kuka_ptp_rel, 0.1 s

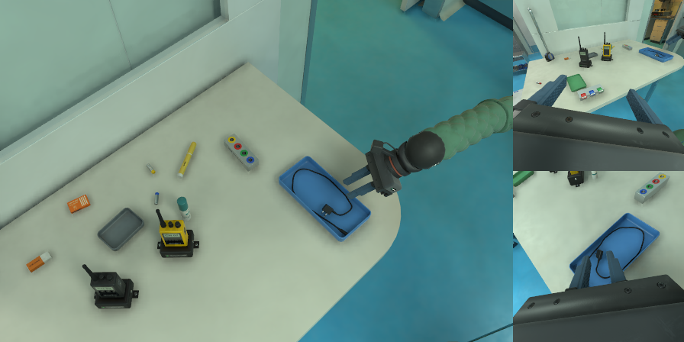R joints 45 55 -43 136 -126 70 30, 657 -157 117, 58 45 -68, 62 -79 0, 30. L joints -9 53 43 112 113 -69 123, 602 628 231, 70 -67 -24, -71 -65 -27, 110. Torso joints 597. Camera 551 481 1186, 27 -45 -85, -86 -51 -1

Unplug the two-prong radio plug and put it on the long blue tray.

R: PTP_REL {A1 0.98, A2 1.09, A3 1.38, A4 0.36, A5 2.55, A6 0.47, A7 -0.24}
